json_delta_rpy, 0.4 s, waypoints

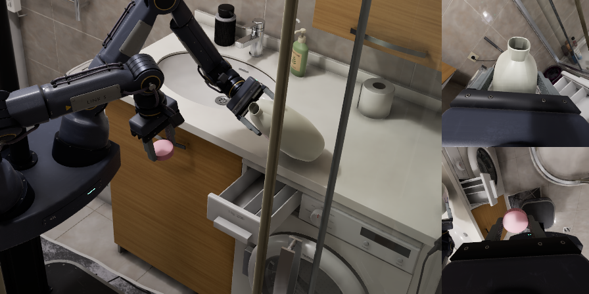R 435 59 281, 2 21 -98, -9 -97 -21, 53. L 488 456 179, 96 -22 -19, -29 -59 -75, 90. Camera 1236 -885 1219, -45 66 -60, 81 59 5

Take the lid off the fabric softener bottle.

{"right": {"position": {"x": 22.0, "y": 93.2, "z": -41.9}, "rotation": {"roll": 11.2, "pitch": -0.9, "yaw": 2.5}, "grip": 0.39}, "left": {"position": {"x": 5.8, "y": 32.8, "z": -40.0}, "rotation": {"roll": 15.2, "pitch": -8.1, "yaw": 0.8}, "grip": 0.74}}
